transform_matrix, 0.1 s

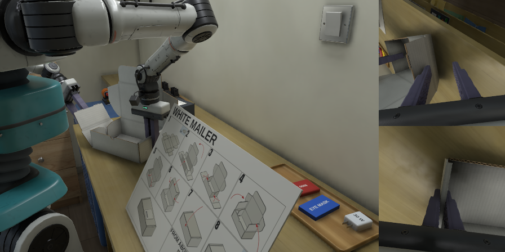R 430 -111 31, 0 0 -100, 0 100 0, 9. L 427 215 68, 0 -72 -69, 0 69 -72, 46. Base. Camera -289 -738 494, 77 51 -38, 54 -84 -3
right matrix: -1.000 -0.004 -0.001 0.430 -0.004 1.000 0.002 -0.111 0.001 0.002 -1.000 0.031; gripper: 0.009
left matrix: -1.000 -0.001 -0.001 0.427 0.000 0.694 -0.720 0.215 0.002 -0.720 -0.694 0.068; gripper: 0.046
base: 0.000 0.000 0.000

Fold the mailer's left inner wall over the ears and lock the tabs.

right matrix: -1.000 -0.003 -0.001 0.430 -0.003 1.000 -0.002 -0.111 0.001 -0.002 -1.000 0.031; gripper: 0.000
left matrix: -1.000 -0.001 -0.002 0.427 0.001 0.694 -0.720 0.214 0.002 -0.720 -0.694 0.069; gripper: 0.048
